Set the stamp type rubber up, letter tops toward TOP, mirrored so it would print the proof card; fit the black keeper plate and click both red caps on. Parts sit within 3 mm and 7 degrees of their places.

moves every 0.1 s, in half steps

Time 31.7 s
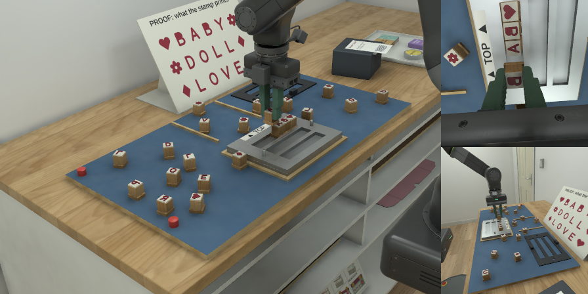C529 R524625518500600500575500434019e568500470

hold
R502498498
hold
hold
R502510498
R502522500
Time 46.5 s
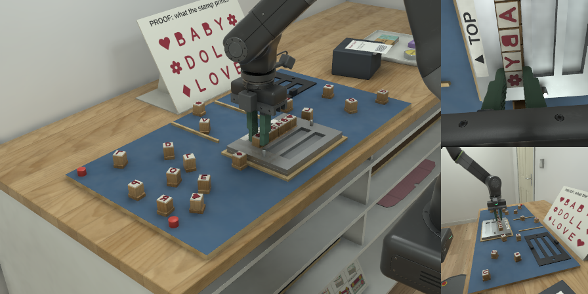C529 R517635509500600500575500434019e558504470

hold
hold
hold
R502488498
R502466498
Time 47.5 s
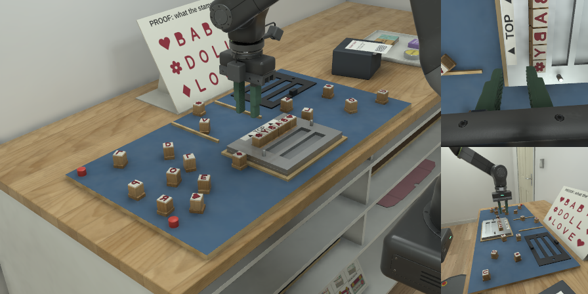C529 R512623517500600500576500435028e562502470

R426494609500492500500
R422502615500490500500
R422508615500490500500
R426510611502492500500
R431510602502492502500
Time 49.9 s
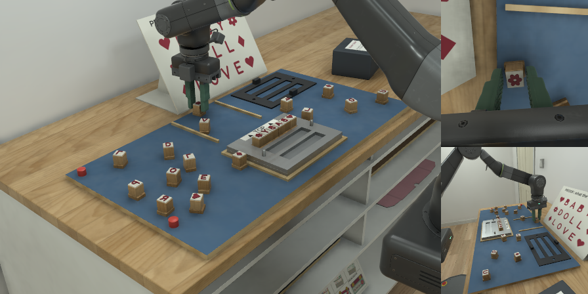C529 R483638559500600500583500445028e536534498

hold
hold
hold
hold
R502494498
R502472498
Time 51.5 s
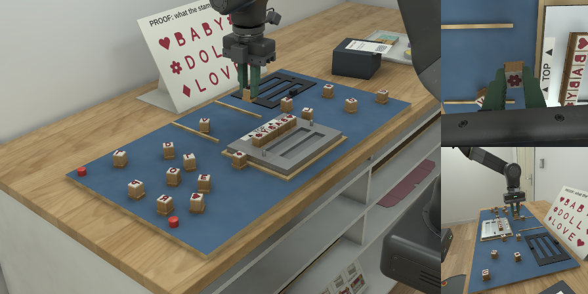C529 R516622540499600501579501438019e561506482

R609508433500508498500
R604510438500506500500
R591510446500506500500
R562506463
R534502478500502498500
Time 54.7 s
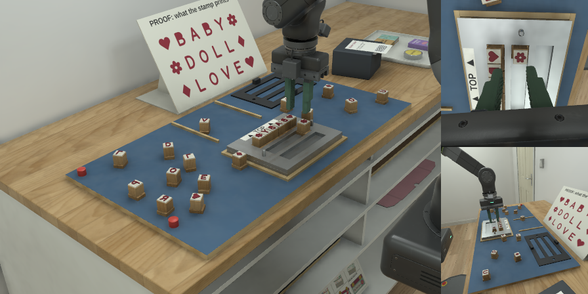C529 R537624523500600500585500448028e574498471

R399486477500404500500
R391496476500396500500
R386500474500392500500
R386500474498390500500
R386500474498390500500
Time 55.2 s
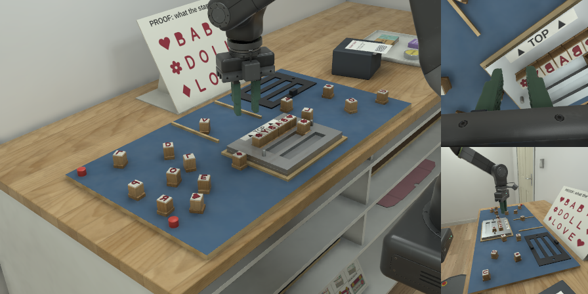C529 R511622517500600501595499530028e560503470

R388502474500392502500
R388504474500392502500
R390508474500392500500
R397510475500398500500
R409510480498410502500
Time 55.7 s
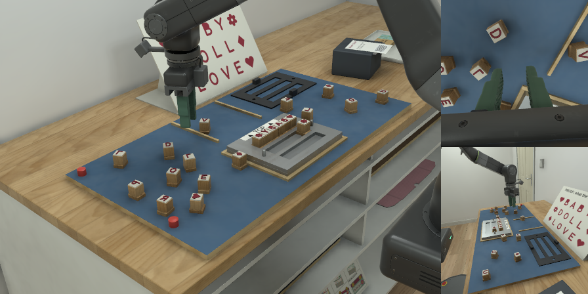C529 R478624510501600501517499599028e543513469

R440506487498438502500
R469502491500468502500
R490500497500488502500
R498498500500496502500
hold
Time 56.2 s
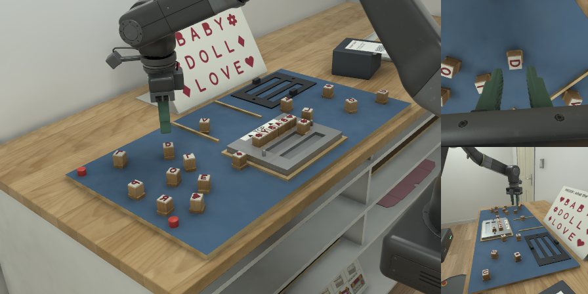C529 R469625508500600500486500599028e537518468

hold
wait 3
R504498502
hold
hold
hold
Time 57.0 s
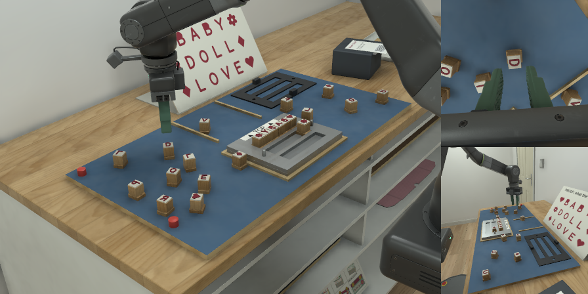C529 R469625508500600500486500599028e537517468

R502518500
R504540502
R504552502
R504550500
R504538498
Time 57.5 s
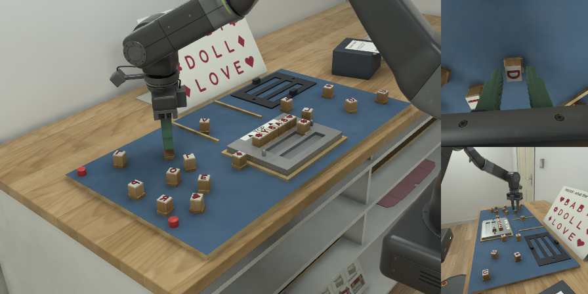C529 R469636508500600500486500599028e534521470

R502524500
R502510500500500500500
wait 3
R502498500500500500472
hold
hold
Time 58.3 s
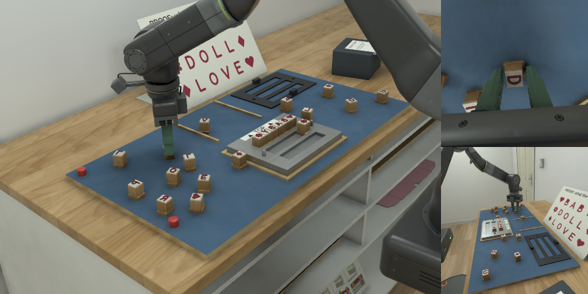C529 R469638508500600500486500599028e532523470

hold
hold
hold
R502484500
R502460500
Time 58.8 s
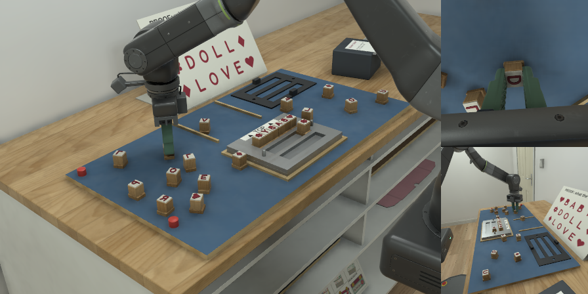C529 R469637508500600500486500599019e533522470

R506440501500504500500
R514432502500512500500
R535440506500534500500
R566456511500562500500
R590474514500586500500
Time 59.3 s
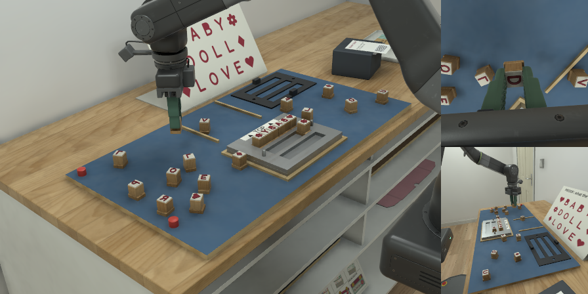C529 R474624509500600500504500600019e543513468

R602488515500600500500
R606498516500608500500
R609500518500610500500
R609500518500610500500
R608500516500610498500
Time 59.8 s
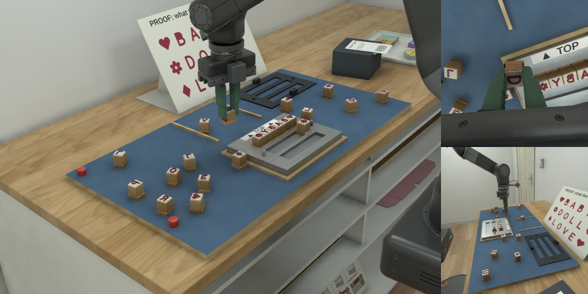C529 R504622514499600500589500546019e559503469

R608502516500610498500
R608506516500608500500
R604508517500604500500
R598510515500598500500
R576508512500576498500
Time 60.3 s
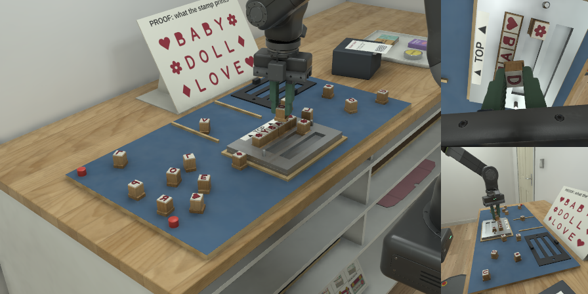C529 R532624519499600500588500452019e573498470

R545504505502546498500
R520502502502522498500
hold
hold
hold
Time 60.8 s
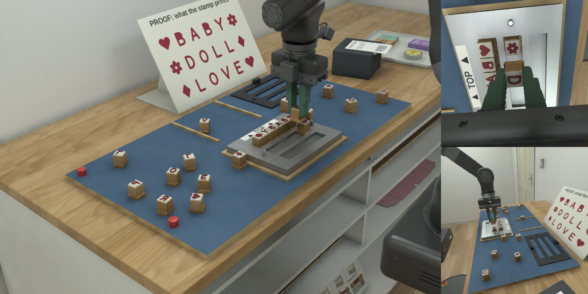C529 R538624520501600500575500434019e575497470

hold
hold
hold
R500500498
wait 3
R502510500
R502522500500500502500
R502530500
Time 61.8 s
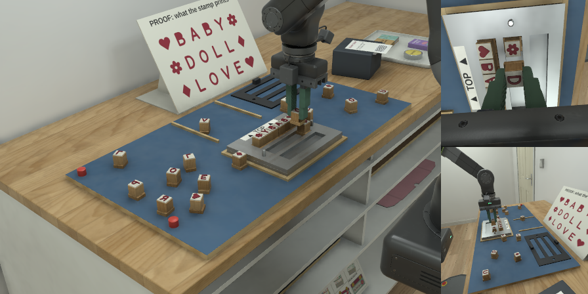C529 R538627520500600500575500434019e574498471

R502530500
R502528500
R502524502
R504520502
R504516500
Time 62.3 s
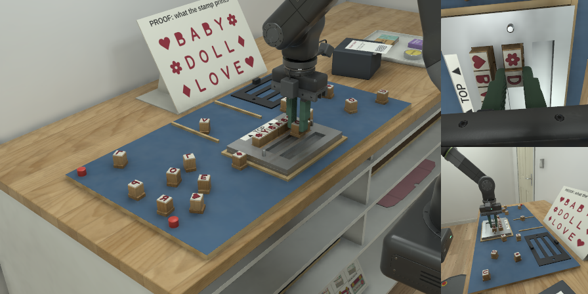C529 R539634520500600500575500434019e569500475

hold
R500502500
hold
hold
R500502498500500500510
R500502498500500500509
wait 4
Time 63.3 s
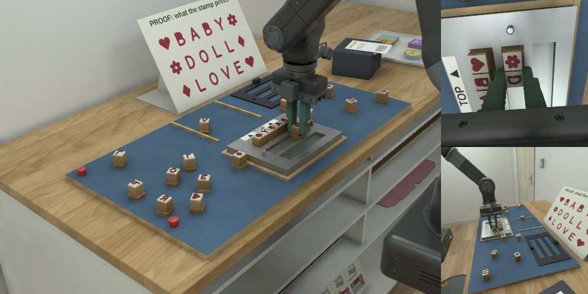C529 R539635520500600500575500434025e568501475

hold
hold
R502486500
R502466500
R504450504500502500500
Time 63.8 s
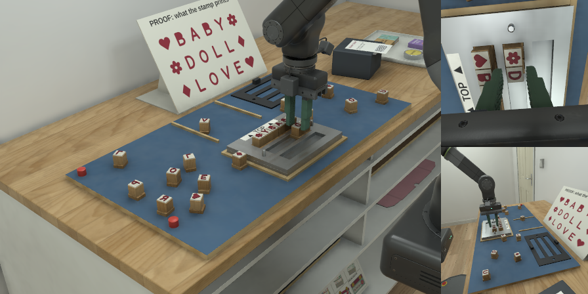C529 R539631520500600500575500434028e570500474

R511444507500504500500
R527452525500508500500
R550466549500516500500
R570482569500524500500
R579492580500528500500
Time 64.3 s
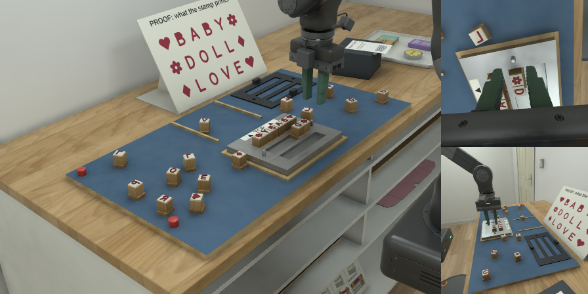C529 R551622532499600500565500424028e580497473

R584502583500530500500
R586508585500530498500
R584510581502528498500
R577512576502526498500
R559510560502522500500
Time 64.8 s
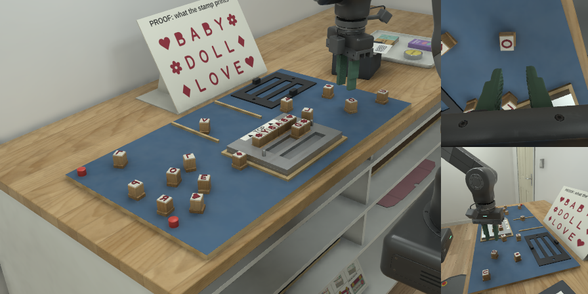C529 R572624553500600499543500410028e585500487

R536506536502514500500
R518502514
hold
R500498500500500498500
R500498498
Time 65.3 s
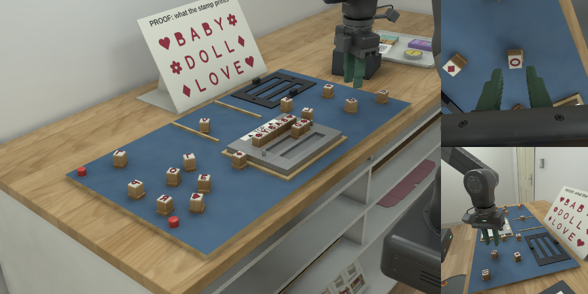C529 R575625557500600500539500408028e586502491

hold
R500510496
R500530498500502500500
R500546498
R500552498
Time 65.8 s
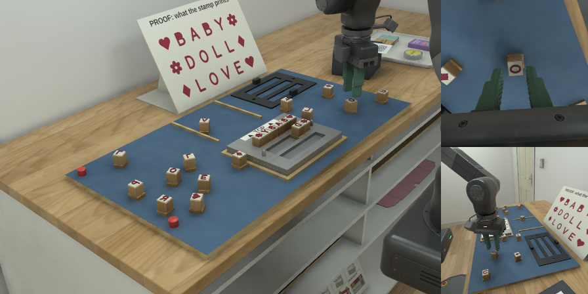C529 R575632557500600499538499408028e584504495

R500544496
R500532496
R500518498
hold
hold
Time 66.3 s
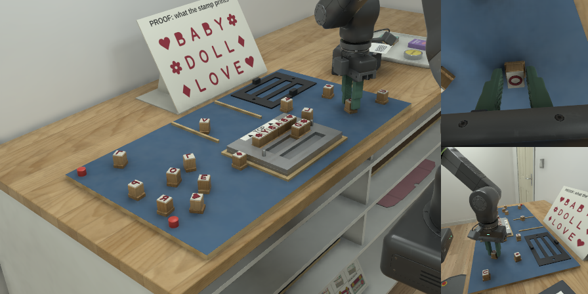C529 R575638557500600499538499408028e582507500

R502498498
hold
hold
R500498498502500500472
hold
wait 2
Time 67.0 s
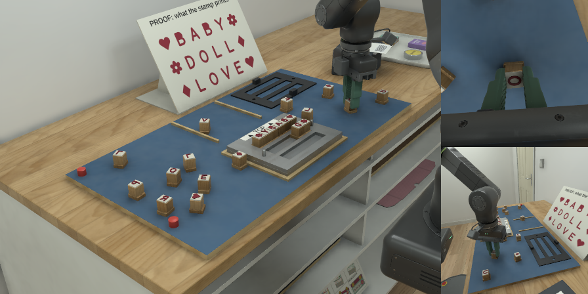C529 R575638557500600500538500408019e582507499

R500496498
R500472498
R500448496
R495434489500498502500
R484436480500494500500
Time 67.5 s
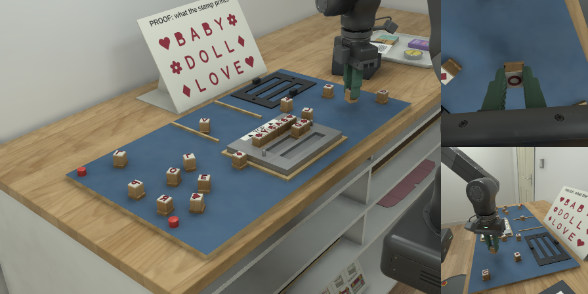C529 R575629556500600500539500408019e585503493

R459450456500486500500
R434466431500480500500
R416484413498474500500
R409496406498470500500
R407506402498470500500
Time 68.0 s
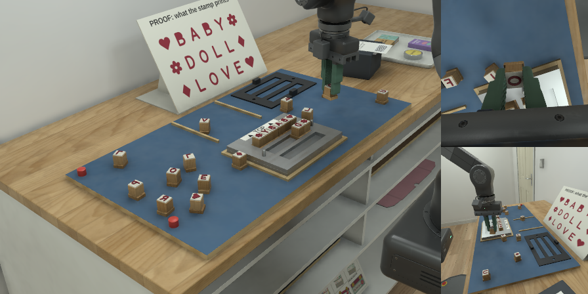C529 R557622538500600500556500417019e582498478

R409508402500470502500
R413512409500472502500
R425512420498474502500
R448508445498482500500
R473504471498492500500
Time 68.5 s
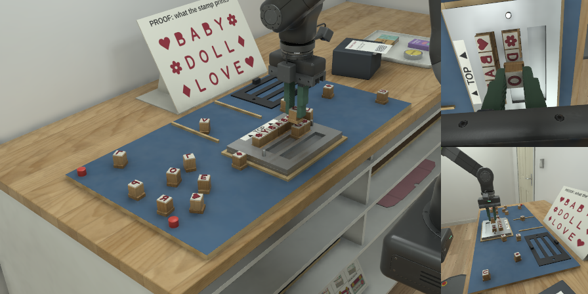C529 R536624517501600500574500433019e575497468

R489502489
R498500496500498502500
hold
hold
R502510500
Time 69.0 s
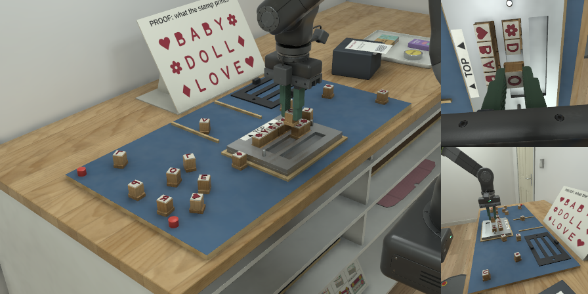C529 R535625515500600500575500434019e574497468

R502522500
R502530500
R502530500
R504528502
R504526502
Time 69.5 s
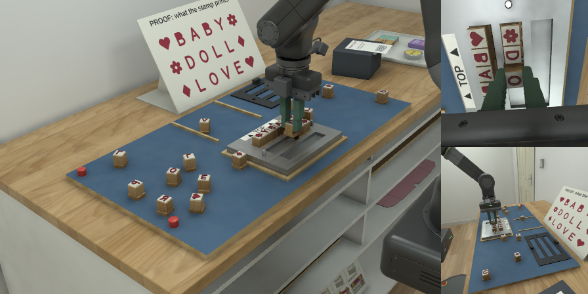C529 R535632516500600500575500434019e569499471

R502520502
R502516500
hold
hold
hold
R500500498500500500510
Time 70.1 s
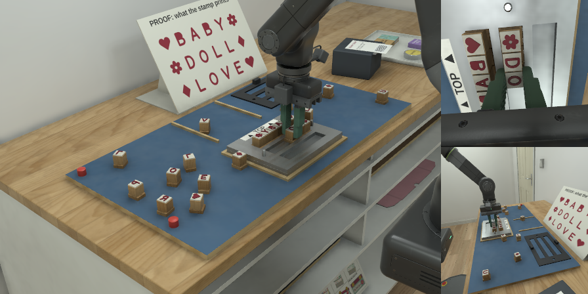C529 R535635516500600500575500434019e567501473

R500500498500500500509
hold
R502500500
R502490500
R502470500
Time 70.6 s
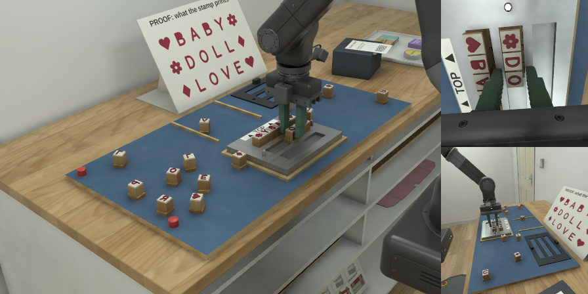C529 R535634516500600500575500434028e567501473

R502454502500504500500
R505448506500510500500
R510456519500528500500
R516468538500550500500
R524482556500570500500
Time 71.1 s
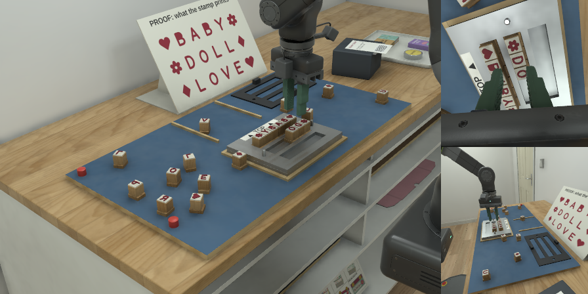C529 R538623522500600500554500416028e575497470

R527494563500582500500
R528502567500586500500
R528504567500586500500
R527506563500584498500
R527506559502578498500
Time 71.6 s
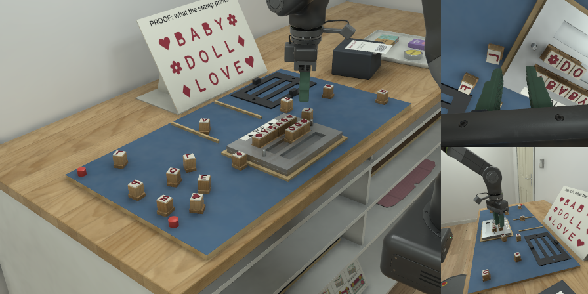C529 R544624538500600499486499401028e575500480

R521506546502562500500
R513502527502538500500
R505500511500518500500
hold
hold
